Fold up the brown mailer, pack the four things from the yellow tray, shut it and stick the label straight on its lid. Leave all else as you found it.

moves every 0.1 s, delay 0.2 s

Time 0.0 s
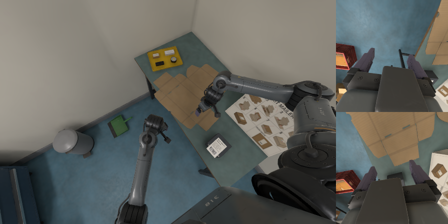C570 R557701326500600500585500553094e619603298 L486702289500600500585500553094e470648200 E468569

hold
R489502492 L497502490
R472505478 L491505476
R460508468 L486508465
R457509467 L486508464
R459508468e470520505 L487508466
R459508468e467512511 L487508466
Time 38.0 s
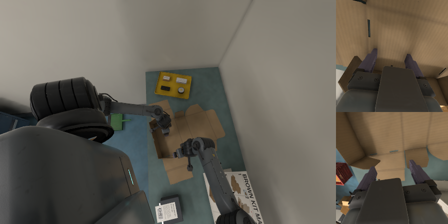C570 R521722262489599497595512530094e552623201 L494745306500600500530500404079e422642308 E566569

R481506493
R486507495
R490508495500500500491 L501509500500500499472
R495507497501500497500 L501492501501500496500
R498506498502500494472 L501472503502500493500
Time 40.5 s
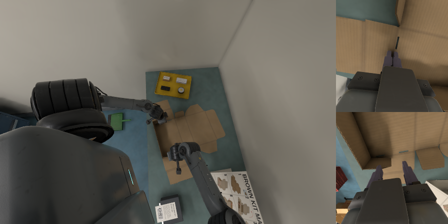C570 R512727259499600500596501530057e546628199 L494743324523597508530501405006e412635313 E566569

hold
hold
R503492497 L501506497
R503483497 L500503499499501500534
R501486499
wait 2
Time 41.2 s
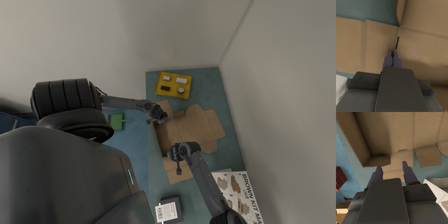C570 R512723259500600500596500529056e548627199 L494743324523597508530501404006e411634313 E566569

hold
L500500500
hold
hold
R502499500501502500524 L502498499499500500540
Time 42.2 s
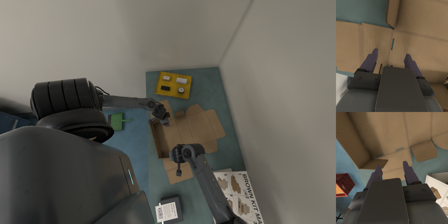C570 R515719259498600506599501511067e551627193 L499738321517598505529500404080e415637313 E566569

R521496501508529508500e506505464 L487515460497500509500
R522497502508528508500e503504466 L488514474498500506500
R522499502508527510500 L492510488
R522501503507527511500 L496509497
R521503503506527511500 L499510499
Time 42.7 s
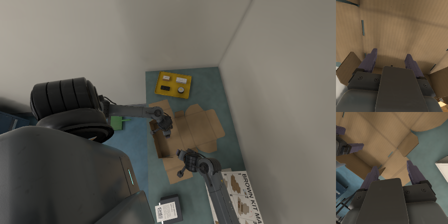C570 R527716260493597523589517458080e556629175 L496741300501600500529500404080e421643304 E566569

R521505504506527512500 L500509500
R521507504506527514500 L500507500
R518510505506526515500e491507486 L500507500
R515514506506524514500 L500509500
R507521511504514508500 L500511500
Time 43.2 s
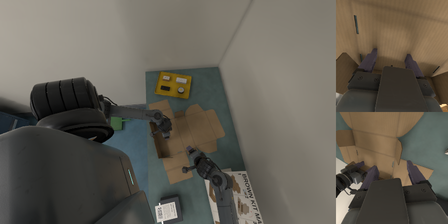C570 R539718262487591540550541424080e552633162 L495745299500600500529500404080e421643304 E566569

R498525516501504502500 L500512500
R493512524498500499500
R492497527496500499500
R492492529496500498500
R492496528496500498500e497496535
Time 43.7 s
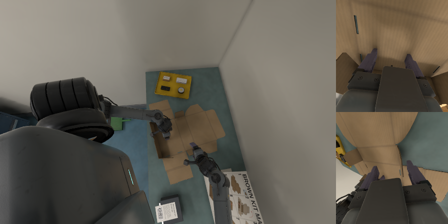C570 R541727270485587547526549417080e546638168 L495745299500600500529500404080e422643304 E566569

R492502527495500499500
R493507527496500499500
R493513524497500499500
R494516520
R496517515
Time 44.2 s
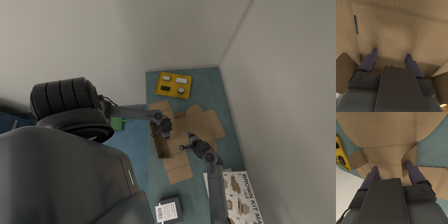C570 R536727286487591540527542413080e543636188 L495745299500600500529500404080e422643304 E566569

R498516509
R499510504
hold
R503490493497500499500
R505477485492500498500
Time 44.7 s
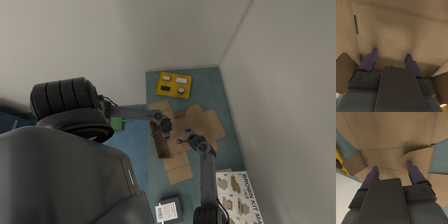C570 R533735294488591539527540413080e535634201 L495745299500600500529500404080e422643304 E566569

R506468482487500496500e517494494
R506466483485497495513e513489506
R506477484489483492500e512487508
R505491483494468491500e514487505
R505499481496461492500e514487503
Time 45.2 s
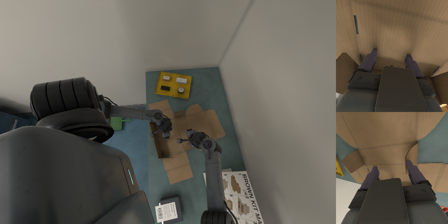C570 R535723288493597523530524408080e541632199 L495745299500600500529500404080e422643304 E566569

R505500481496459493500e514487503
R505501482496459493500e512487504
R505502482496460494500e511488505
R505502482495460495500
R505503482495460496500
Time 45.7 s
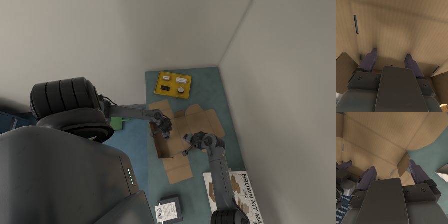C570 R538721278497599511586508450093e549625201 L495745299500600500529500404080e422643304 E566569

R505503483495460497500
R505506484495463498500
R503517490497477499500
R502529496
R500535499500499500500
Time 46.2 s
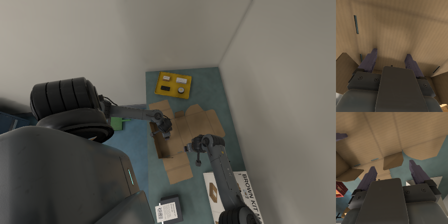C570 R540723269500600501597500523093e553619204 L495745299500600500529500404080e422643304 E566569

R500533499
R501519499
hold
R502500500
hold
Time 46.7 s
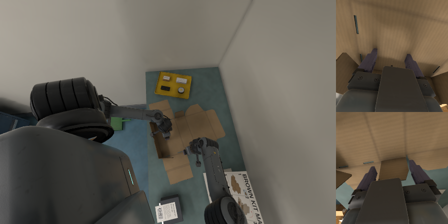C570 R540739268499600500595501530093e543624209 L495745299500600500529500404080e422643304 E566569

hold
R496499497
R492496496
R491491496e509497494
R490485496e512495494
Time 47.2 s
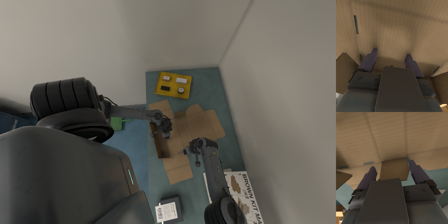C570 R539738268500600500596500530093e544624208 L495745299500600500529500404080e422643304 E566569

R486483494
R482483493499500503500
R478484493498500506500
R475486492497499508500
R473489490497499509500
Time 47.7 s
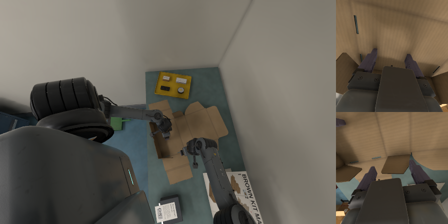C570 R535729266500600500596500529094e550622204 L495745299500600500529500404080e421643304 E566569

R472492489497499509500
R471496489497499508500
R470499489497500508500
R470504489
R472507489498499505500
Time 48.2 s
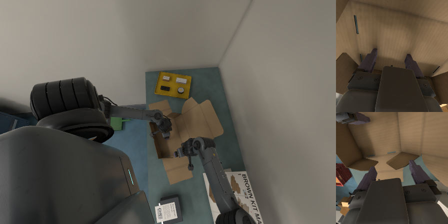C570 R523723263489599497595511529094e551623201 L495745299500600500529500404080e421643304 E566569

R475509490498499505500
R480509491499500503495
R487510493500500498500
R494510495501500494480e495502503
R502509498501500493500
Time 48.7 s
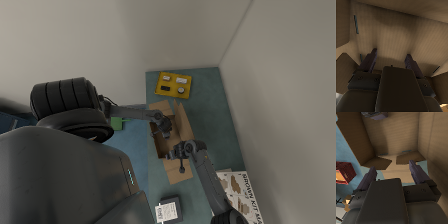C570 R510724260486599497595514529093e548627199 L495745299500600500529500404080e422643304 E566569

R504510499501500495475
R505509499501500495500
R503508498501499496500
R502508498
hold
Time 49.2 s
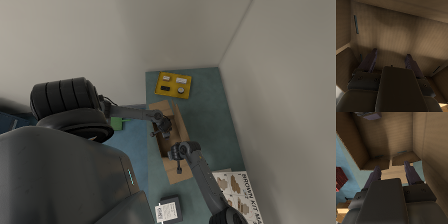C570 R513727260499600500596501529067e547627201 L495745299500600500529500404080e422643304 E566569

hold
L500490503501500496472
L499468506502500493500
L497453514502500492500
L494453520502500492500
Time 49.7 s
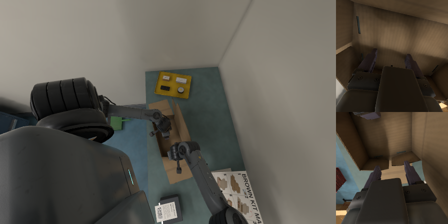C570 R513726260501600501596499530067e547627201 L495741300503600501529500404080e420642305 E566569

L490462531503500492500e472474520
L486474540503500493500
L485489547502500493500
L487504545502500493500
L496523529501500495500
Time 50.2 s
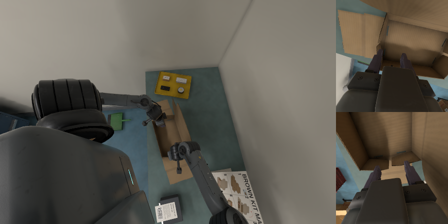C570 R513726260501600501595499530067e547627201 L490721316518598506530500404052e404630313 E566569

L506539511
L511546503
L511543501501500500478
L508526495
L506509489500500500468
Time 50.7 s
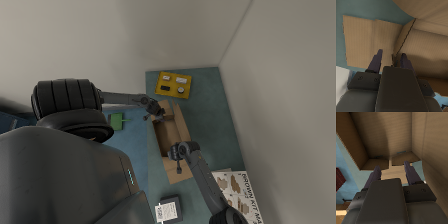C570 R513726260501600501595499530067e547627201 L491738327523597507529499404052e406630315 E566569

L505502489
L505500491
L503500495
hold
hold
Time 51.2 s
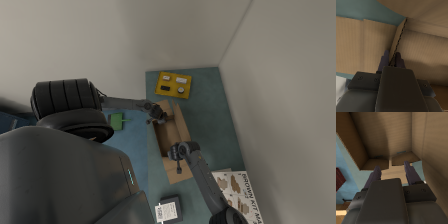C570 R513726260501600501595499530067e547627201 L494743323523597507529500404020e411635312 E566569

L499500500500500500480
hold
hold
hold
L500501499
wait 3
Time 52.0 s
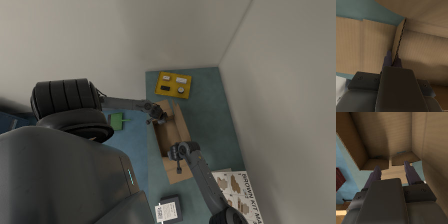C570 R513726260501600501595499530067e547627201 L495743323523597507529500404007e411635311 E566569

hold
L500504500
L500507500
L500508500
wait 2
R500498498
R501491496500502501528
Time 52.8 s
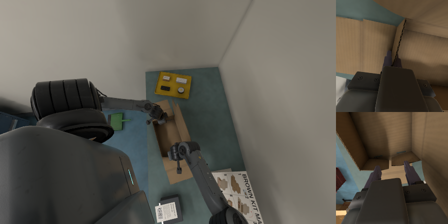C570 R513727260501600501595499530066e547627201 L495743323523597507529500404006e411635311 E566569

R504490488504513503500
R506494479507524504500
R508498473508528505500
R507498475509529506500e513505442
R507499475509529507500e509502442
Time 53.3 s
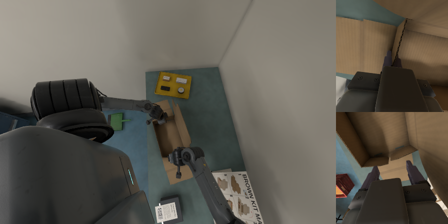C570 R515723255498600506599501511085e552628190 L495743323523597507529500404006e411635311 E566569

R507500475509528509500e504501442
R507502475508528510500e500500442
R507503475508528510500e495499445
R506505475507527511500
R507507476507527513500
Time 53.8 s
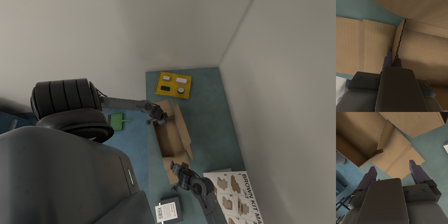C570 R519723242492596525589518458094e556630158 L495743323524597507529500404006e411636311 E566569

R506510478507526514500
R505514479507526514500
R504519484506525515500e484501475
R502521490506523515500e486504486
R501519496504514509500 L500505500497500499500
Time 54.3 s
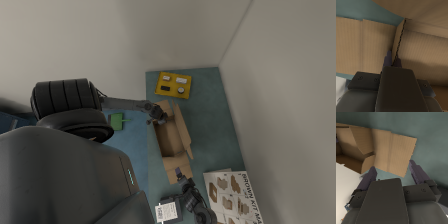C570 R522728229487589543549544425094e549629134 L495743323524597507529500404006e411636311 E566569

R500514499501505503500 L500503500494500499500
R500507502 L500502501493500498500
R499503502 L500502501493500498500
R496501511 L500502500
R494500521
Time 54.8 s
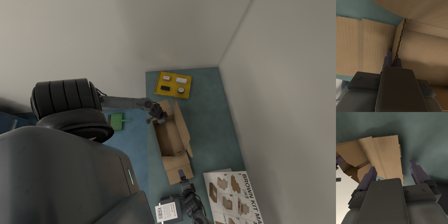C570 R522736227485585551524553419094e544632131 L495743323525597501529493405006e412635312 E566569

R495495518
R497489509
R498482508501500500500 L500502499502501501500
R497477513502500500500 L500503499505501502500
R494477520503500501500e506498505 L500504499506500502500
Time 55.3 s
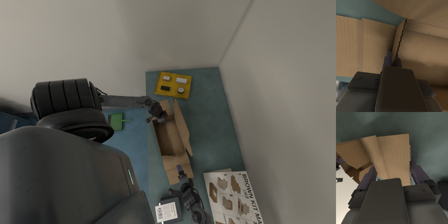C570 R520734234484585551524553419094e543634135 L495743323526596498530490405006e412635312 E566569

R492480526504499501500 L500505499506500502500
R491486530505499502500
R491492530505500502500
R491499530505500501500
R492506529505500501500
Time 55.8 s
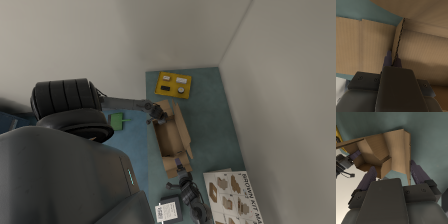C570 R517723245483582555524558422094e545634139 L495743323524597507529500404006e412636311 E566569

R493512525505500502500
R494517520505500502500e492509519
R496519514504500501500e493508517
R498519508503500500500e493507513
R499514502
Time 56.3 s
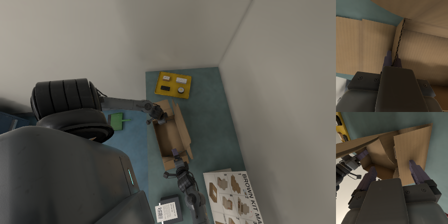C570 R512728259481576562522565427093e541640149 L495743323523597507529500404006e412636311 E566569

hold
R501503498
hold
hold
R503488489500500501500
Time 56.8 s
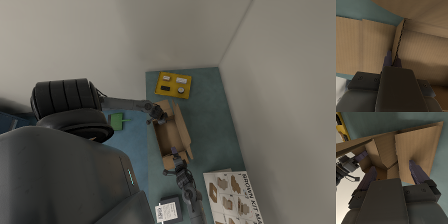C570 R511732262481574565522567429093e539642153 L495743323523597507529500404006e411636311 E566569

R506477479501500501500
R511483463502500500500
R514495455502500500500e507484461
R510509466503500501500e502490476 L500504500497500499500
R505519484504500501500 L500503500494500498500
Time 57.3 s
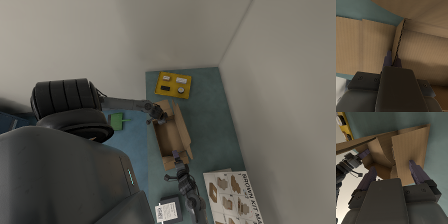C570 R514726254480573566522569431094e541638143 L495743323523597507529500404006e411636311 E566569

R500518498503500501500 L499502502493500498500
R499512504 L499502501494500498500
R499506506 L500502500496500499500
R498502506
R497500511 L500502499
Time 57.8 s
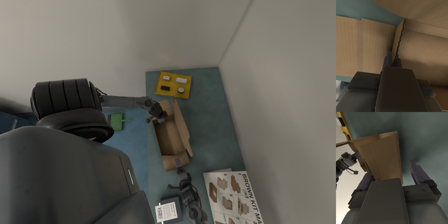C570 R517733246479569569520572434094e540637139 L495743323526597499529491405006e412635312 E566569

R496500516
R496501514
R497500509
R498492506 L500502499502500501500
R498483508 L500503499505500502500
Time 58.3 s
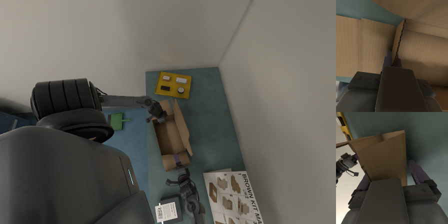C570 R515734252479569569520572434094e539640144 L495743323526596498529490405006e412635312 E566569

R497478511e507496502 L500504499506500502500
R495477516e507497505 L500505500507500502500
R494479520503500501500 L500506500506499502500
R494482520505500502500
R495487516505500502500
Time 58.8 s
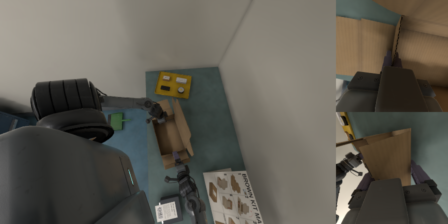C570 R513726256480571568521571433094e541639144 L495743323525597503528496404008e411635312 E566569

R495491515
R495495515
R497499513501500500478
R499505506499500500500
R501510499497500499500
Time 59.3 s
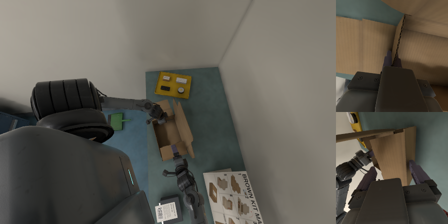C570 R510720266478566572519575437094e540640149 L495743323524597506529499404006e411635311 E566569

R501508497
hold
hold
hold
hold
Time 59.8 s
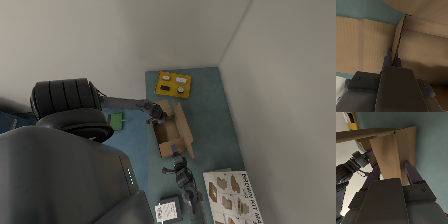C570 R510723267479568570520573435072e539641151 L495743323524597507529499404006e411636311 E566569

hold
R500504500492500498494
R500507501485500496500e506500520
R500506503483500495500e506500526
R500505502483500494500e503501529
R500504503483500494500
R500505503482500495500
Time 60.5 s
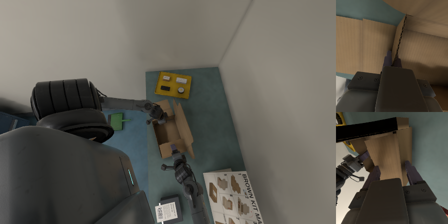C570 R510725267482580557523559423067e541641158 L495743323523597507529500404006e411636311 E566569

R500505502481500495500
R500505502481500494500
R501505501481500494500
R501506499482500494474
R502508494488500496500e490498525
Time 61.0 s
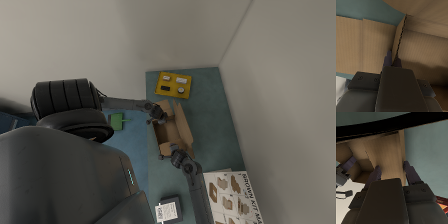C570 R509728268492596526528528408066e537642177 L495743323523597507529500404006e411636311 E566569

R503509489
R504507489498500499500
R502504493
hold
hold
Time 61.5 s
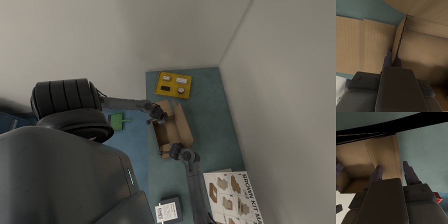C570 R510731266497599510529510405053e532642186 L495743323523597507529500404006e411636311 E566569

hold
R501503498
R500513498
R500523498
R500528498498500500500
